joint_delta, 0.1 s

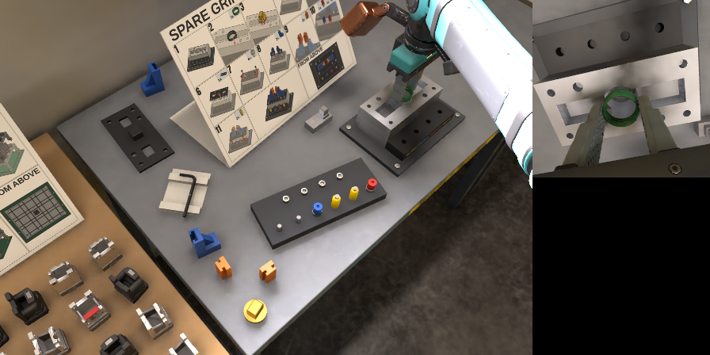R joints 44 15 83 0 82 -32, 598 -522 96, 0 0 -100, 21 98 0, 36. Camera 428 200 823, 32 -44 -84, -81 -59 0

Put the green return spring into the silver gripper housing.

R500501504500495500490
